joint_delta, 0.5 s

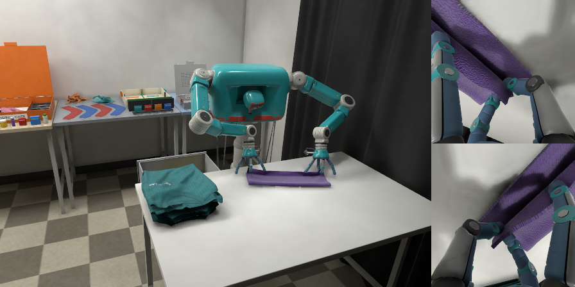R joints 62 19 -99 111 31 -84 123, 315 -36 828, 39 3 -92, 91 -13 39, 0, tips 0 -7 120, 75 0 122, 0 5 119, -75 0 122. L joints 19 68 -55 120 34 -58 55, 368 337 828, 38 -6 -92, -91 13 -38, 0, tips 0 8 120, 83 0 119, 0 -2 118, -75 0 122. Torso joints 536. Base. Camera 1773 -472 1615, -91 15 -39, 15 99 3

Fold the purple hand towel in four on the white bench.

R500500500500500500500527t500487504i521500487m500515504r482500489 L500500500500500500500527t500510503i512500491m500482505r480500488 B500500500
